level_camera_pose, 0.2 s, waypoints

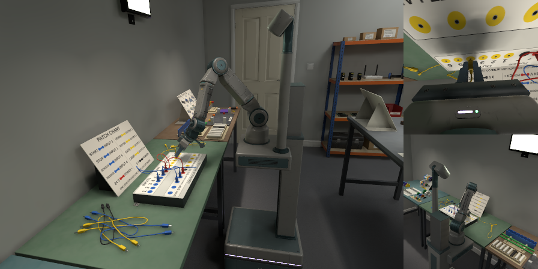R -168 561 1307, -58 81 14, -24 0 -97, 11. Base. Camera 639, -1 32 95, 100 5 0
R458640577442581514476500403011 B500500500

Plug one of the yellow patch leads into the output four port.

R458643577443581513476500403000
